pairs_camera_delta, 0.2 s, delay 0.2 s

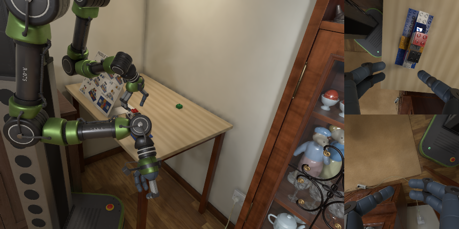R -91 274 815, -11 92 37, -53 -37 76, 25, tips 0 -22 130, 12 20 130, -12 20 130. L -179 -37 1142, -10 87 49, 74 -26 61, 60, tips 0 39 138, 12 -38 138, -12 -38 139. Base. Camera 698, 11 -87 -48

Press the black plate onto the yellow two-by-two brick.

R: position x=+0 y=+0 z=+0 thumb thumb_x=+0 thumb_y=+0 thumb_z=-1 index index_x=+0 index_y=+0 index_z=+0 middle middle_x=+0 middle_y=+0 middle_z=+0 | L: position x=-2 y=+0 z=-7 rotation rx=+0.4 ry=-1.7 rz=-0.3 thumb thumb_x=+0 thumb_y=-1 thumb_z=+0 index index_x=+0 index_y=+0 index_z=+0 middle middle_x=+0 middle_y=+0 middle_z=+0 | base forward=+0 left=+0 turn_left=+0.0
